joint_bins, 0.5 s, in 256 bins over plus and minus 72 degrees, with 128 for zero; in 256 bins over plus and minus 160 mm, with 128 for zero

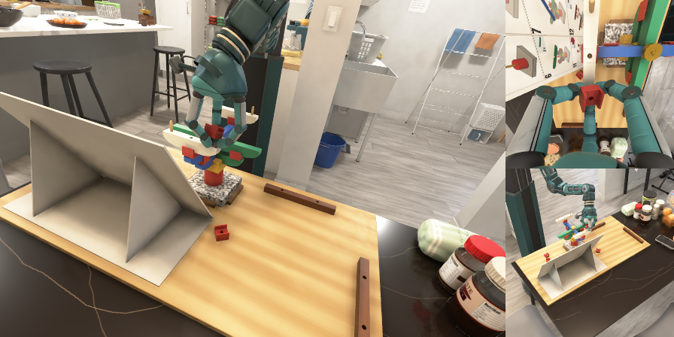R joints 7 18 90 -32 -81 -133, 513 -116 222, -1 -4 -100, -54 84 -3, 14, tips 0 -16 150, 14 8 151, -12 7 149. Torso joints 831. Base. Camera 955 -103 444, -83 13 -54, 8 99 12

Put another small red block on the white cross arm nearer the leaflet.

128 128 128 128 128 128 35 128 125 129 131 131 130 125 130 129 128 128 128 128
